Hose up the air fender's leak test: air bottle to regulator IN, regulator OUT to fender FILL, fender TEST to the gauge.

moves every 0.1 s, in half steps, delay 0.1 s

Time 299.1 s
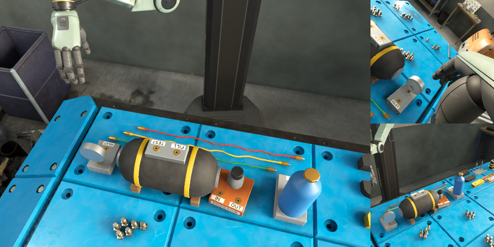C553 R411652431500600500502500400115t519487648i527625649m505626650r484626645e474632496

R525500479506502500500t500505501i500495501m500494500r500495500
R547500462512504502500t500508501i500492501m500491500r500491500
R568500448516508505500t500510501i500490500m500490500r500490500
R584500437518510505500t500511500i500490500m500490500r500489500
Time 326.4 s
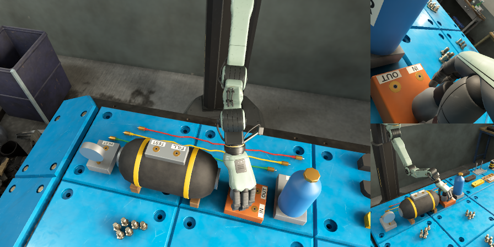C553 R537727353495600493516494401069t519512649i527600650m505600650r484601645e541704465

R500502498504558496500
R500504498504558496500
R500504496502558494500
R500506498504556494500
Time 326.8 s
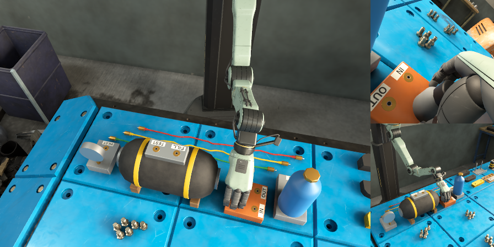C553 R537728353497600497470497405069t519512649i527600650m505600650r484601645e547704465

R500506498504552496500
R500506500502540496500
R500504500502524498500i500499500m500498501r500498500
R498504500502512500500t500503500i500495500m500495501r500495500
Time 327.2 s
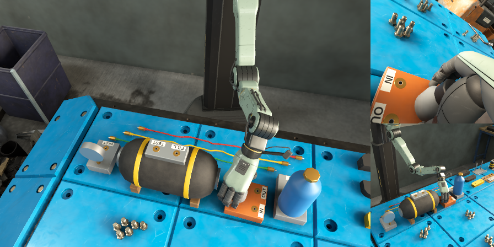C553 R537729353501600499439500421069t519512649i527600650m505600650r484601645e551701461

Rm500495500
Rt500504500i500495500m500495500r500495500
Rt500503500i500495500m500494500r500495500
Rt500504500i500495500m500495500r500495500
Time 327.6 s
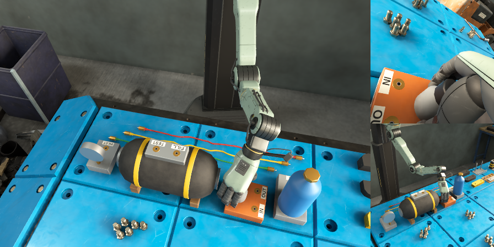C553 R537729353500600500437500423060t519515649i527595650m505595650r484595645e552700461

Rt500504500i500495500m500495500r500495500
Rt500504500i500494500m500495500r500495500
Rt500505500i500494500m500498500r500495500
Rt500505500i500499500m500500499r500495500
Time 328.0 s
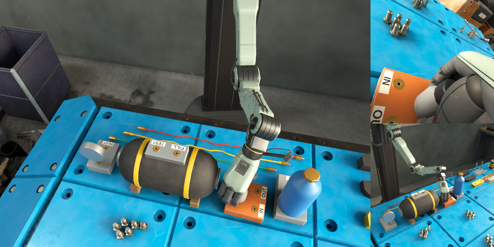C553 R537729353500600500437500423052t520519649i527590650m505590650r484589645e552700461

Rt500509499i500495499m500497499r500496500
Rt502527494i500484497m500491498
Rt504542486i499474493m500486496
Rt504546484i499471492m500485496
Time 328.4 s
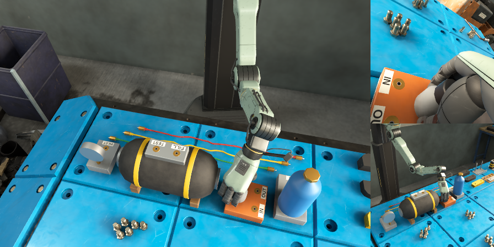C553 R537729353501600500437500423048t520522649i528589650m505589650r484584645e552700461

Rt504547483i499470491m501483495r500499500
Rr500497500
hold
hold
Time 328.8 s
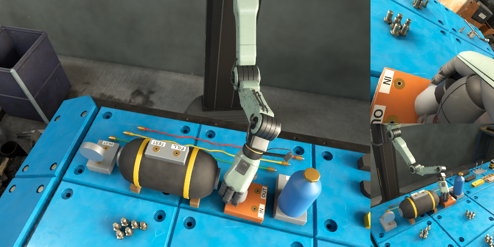C553 R537729353500600500437500423046t519523649i527589650m505589650r484582645e552701461

hold
R500500498
R500498498
R500494498
R500490500
R500486498500498500500
R500484498500496500500
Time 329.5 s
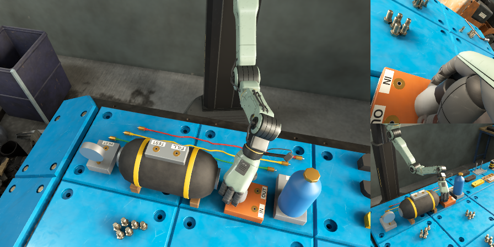C553 R537729353500600500437500423047t520524649i527589650m505589650r484581645e552700461

R498482498498490500500
R498482498498484500500
R500482498500480498500
R500482498500478498500
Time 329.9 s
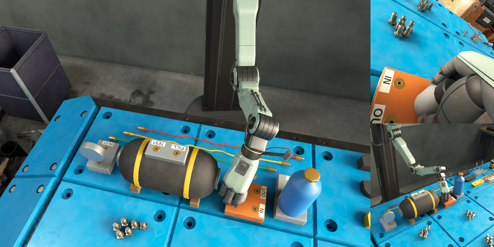C553 R537729352500600500442500418047t520523649i527589650m505589650r484581645e551701461

R500484498500478500500
R500486500500478500500
R500476500500478498500
R500476500500476498500
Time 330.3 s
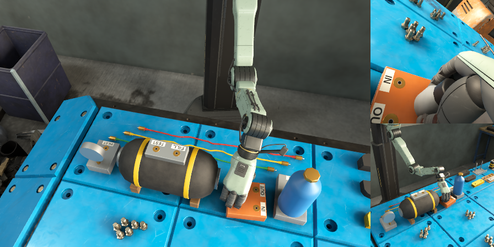C553 R537729351500600500456500410046t521523649i527589650m505589650r484581645e549701461

R500480498498474498500
R502486498500470498500
R502484498500468498500
R502484498500466498500
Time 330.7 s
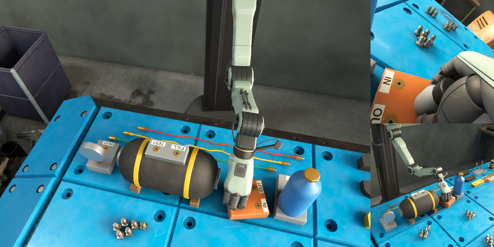C553 R537728350500600500475500403046t521523649i527589650m505589650r484581645e546701461

R502484498500466498500
R502484498500466498500
R504484498502464498500
R504484498502464498500
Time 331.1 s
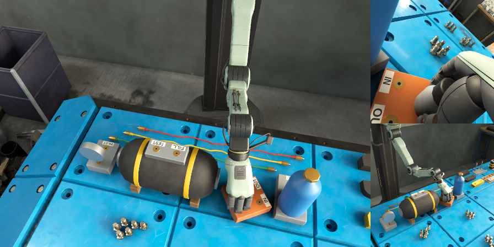C553 R537728349500600500501500400046t521523649i527589650m505589650r484581645e542700460

R504484498500466498500
R504484500500466498500
R504484500502464498500
R506484500502464498500
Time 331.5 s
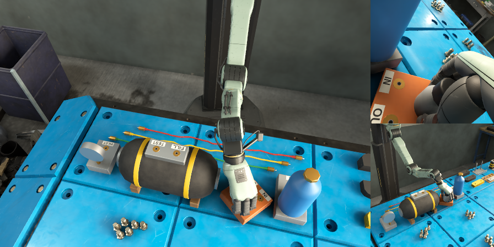C553 R538727348500600500528500404046t521523649i527589650m505589650r484581645e539696457

R506484500502466498500
R506484502502466498500
R506484502502466498500
R506484502502466500500
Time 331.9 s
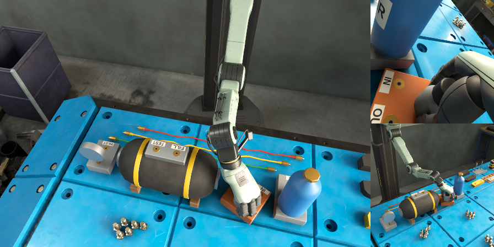C553 R540727347500600500552500415046t521523649i527589650m505589650r484581645e535690453

R508484504502464500500
R508484502500466500500
R506486504502470500500
R506488504502474500500
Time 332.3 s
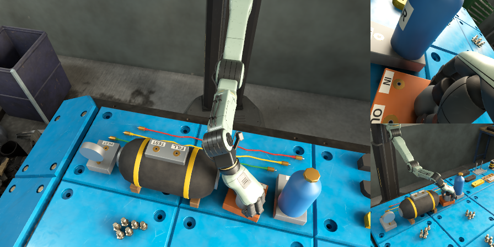C553 R541727347500600500573500432046t521523649i527589650m505589650r484581645e533682448

R504494504502484500500
R502496504502492500500
R500496504
R500504504t502536490i500477495m500488497
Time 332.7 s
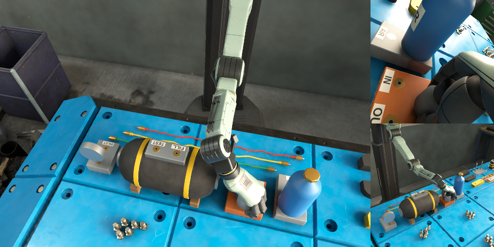C553 R542729347500600500582500442046t521523649i527589650m505589650r484581645e532676445

Rt501513498i500492499m500496499
R500502504t500499500i499500500m501500500
Ri499500500m501500500r500501500
Rt500499500i500501500m500501500r500502500
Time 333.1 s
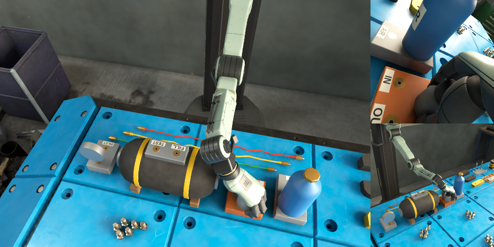C553 R542729347500600500582500442049t521522649i527590650m505590650r484581645e532675444

hold
Rt500498500i500503500m500503500r500504500
Rt500494499i500506499m500506499r500509500
Rt499492499i500510499m500511499r500514500
R500502502t499492500i500514499m500514499r500515500
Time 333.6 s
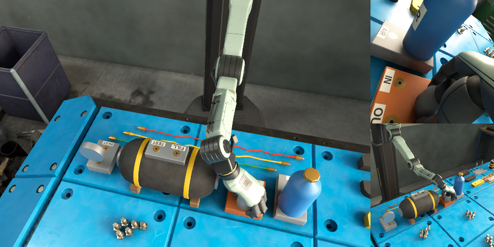C553 R542729347500600501582500442056t521519649i527594650m505593650r484586645e532675445

Rt499496500i500508500m500513499
Ri500502500
Ri500497500r500501500
Ri500496500m500497501
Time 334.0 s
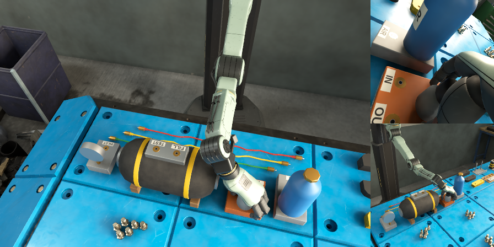C553 R542730348500600501582500442076t520512649i527606650m505608649r484601646e532675445

Ri500496500m500493501
Ri500497501m500493501
Rm500494500
R500498500i500499500m500496500
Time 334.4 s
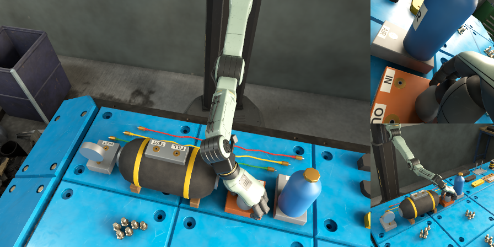C553 R542729348500600501582500442072t519511648i527601650m505604650r484601645e532675445

R500488500
R500470500
R500444500
R502426502
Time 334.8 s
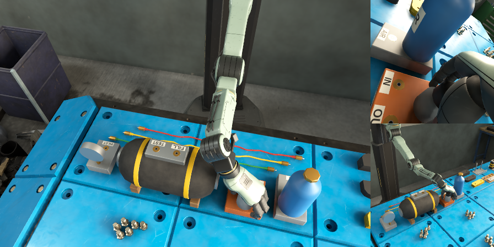C553 R542726348500600501582501442069t519511648i527600650m505600650r484601646e532675445

R508422508
R513430516
R515452521
R513472518
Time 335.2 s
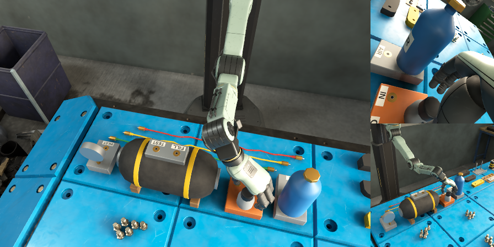C553 R543710350500600500582500442069t519511648i527600650m505600650r484601646e532675444

R508490510
hold
R500500500
hold
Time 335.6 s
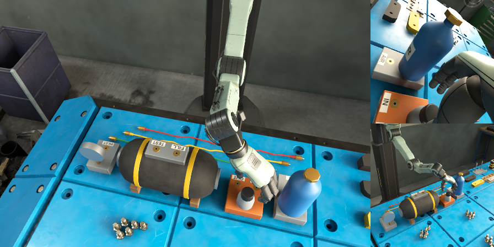C553 R545707352500600501582501442069t519511648i527600650m505600650r484601646e533677445

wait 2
Ri500501500m500499500
Rt500495501i498508501m500488497r500492498
Rt500486501i495516501m501466478r500468486
Rt500479499i493520499m502458456r501454463
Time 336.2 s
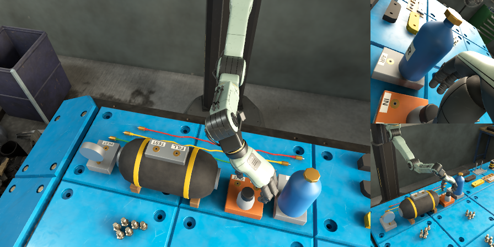C553 R545707352500600501582501442070t519510649i527602650m505597649r484599645e533676445

Rt500481498i494516497m503467452r503458447
Ri497509498m502486467r502479451
hold
Rm500499493r501500489
